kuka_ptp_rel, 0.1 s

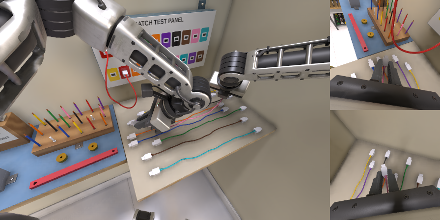R joints 107 28 -119 100 62 -73 104, 557 -163 78, 56 -26 -79, -42 -91 0, 15. L joints 114 0 -126 102 -73 100 -4, 363 131 74, 2 74 -67, 100 -2 0, 15. Torso joints 371. Base. Head 9 46. Camera 120 12 396, 69 11 -71, 15 -99 0

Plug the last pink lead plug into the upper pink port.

R: PTP_REL {A1 1.74, A2 2.34, A3 0.11, A4 3.42, A5 -0.06, A6 -0.02, A7 -1.94}
R: GRIP(0.0)
L: PTP_REL {A1 0.68, A2 -2.31, A3 2.15, A4 0.90, A5 0.60, A6 0.76, A7 0.72}
L: GRIP(0.0)
